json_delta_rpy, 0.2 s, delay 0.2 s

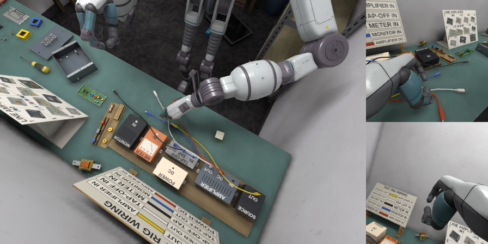R 683 -99 1234, 61 30 -73, 78 -5 63, 5, tips 24 40 133, 26 77 135, 9 54 93. L 639 59 865, -17 -48 -86, -94 35 -1, 9, tips 24 -35 132, 27 -74 134, 9 -54 91. Base. Camera 932 239 1650, -31 -11 -94, -40 92 3

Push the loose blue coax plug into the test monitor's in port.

{"left": {"position": {"x": 10.7, "y": -10.4, "z": -5.7}, "rotation": {"roll": -0.6, "pitch": 0.1, "yaw": 4.9}, "grip": 0.03, "thumb": {"thumb_x": 1.0, "thumb_y": -2.1, "thumb_z": -1.9}, "index": {"index_x": 1.2, "index_y": 4.3, "index_z": -2.1}, "middle": {"middle_x": -0.1, "middle_y": 0.1, "middle_z": -2.3}}}
